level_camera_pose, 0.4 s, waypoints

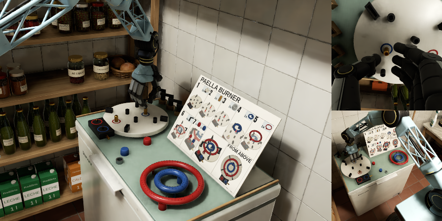R -56 660 1356, 0 100 0, -80 0 -60, 24, tips 0 -25 176, 30 23 178, 0 22 178, -30 23 178. Base. Camera 1623, 2 46 89, 100 -5 0
R486665589500600500420500440024t500500500i500500500m500500500r500500500 B500500500

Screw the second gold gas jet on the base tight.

R486674589500600500420500440024t500499500i500501500r500501500
